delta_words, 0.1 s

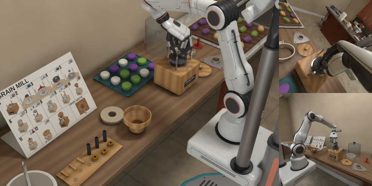R 201 1080 1654, 0 100 0, 98 0 -20, 18, tips 21 47 176, 34 86 178, 9 87 178, -14 57 84, -30 58 76. Base. Camera 1275, 1 63 78, 100 -1 0

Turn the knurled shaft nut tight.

R right 0 tipaway 0 open 3t500497500i500502500m500501500r501500502l501500502 B500500500
